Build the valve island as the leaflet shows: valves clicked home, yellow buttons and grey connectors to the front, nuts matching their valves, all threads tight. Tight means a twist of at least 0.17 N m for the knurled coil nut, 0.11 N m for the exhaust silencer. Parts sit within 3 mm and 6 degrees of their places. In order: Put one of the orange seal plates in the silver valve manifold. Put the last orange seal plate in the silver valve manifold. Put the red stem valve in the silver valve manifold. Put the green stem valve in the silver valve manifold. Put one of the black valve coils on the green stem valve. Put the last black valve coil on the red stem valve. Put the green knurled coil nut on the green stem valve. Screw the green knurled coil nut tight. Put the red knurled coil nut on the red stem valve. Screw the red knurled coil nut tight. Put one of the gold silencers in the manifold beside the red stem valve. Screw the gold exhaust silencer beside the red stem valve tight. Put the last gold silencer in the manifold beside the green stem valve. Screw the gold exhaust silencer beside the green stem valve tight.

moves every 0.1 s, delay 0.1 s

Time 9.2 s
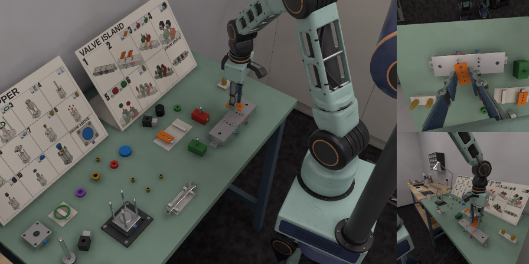C548 R531752511500600499453499412029e557618456

R504510501501509500500
R501506500500503500500
R501503500
R501501501500500500500
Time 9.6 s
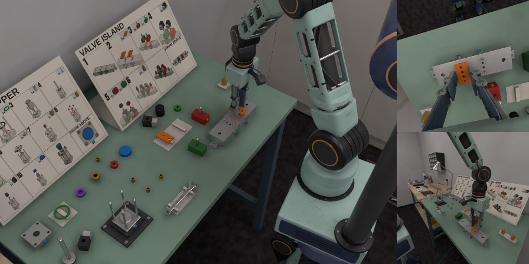C548 R533756511500600500441500419029e555619458

hold
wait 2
R501503500
R502507501499500500500
R501509501
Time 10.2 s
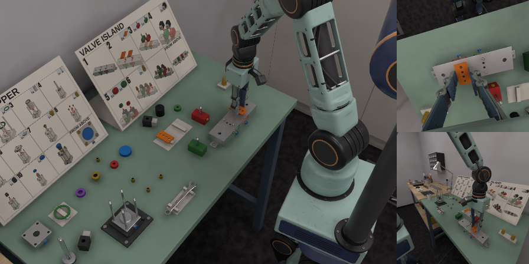C548 R534756512500600500441500419029e555619459

R500508501
R500508499
R500507499
hold
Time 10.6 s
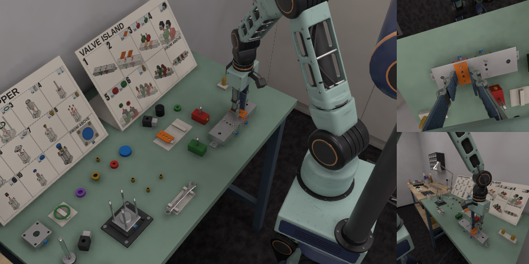C548 R534760512500600499441500419029e554621462

R500501500
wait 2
R500501500500500500515
R500501500500500500509
hold
